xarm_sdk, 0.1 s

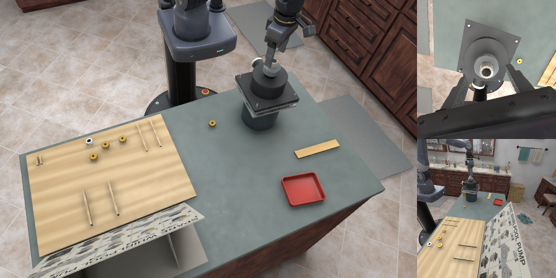R 503 129 1154, 0 0 -100, 56 -83 1, 72. Base. Camera 1113 -318 1782, -51 21 -83, 33 94 3
arm.set_servo_cartesian([503.2, 129.1, 1154.3, 179.7, 0.0, 34.3])
arm.set_gripper_position(557)
base.move(0.0, 0.0, 0.0)

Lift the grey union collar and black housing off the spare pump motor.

arm.set_servo_cartesian([502.6, 129.0, 1143.8, 179.7, 0.0, 34.3])
base.move(0.0, -0.1, 0.0)
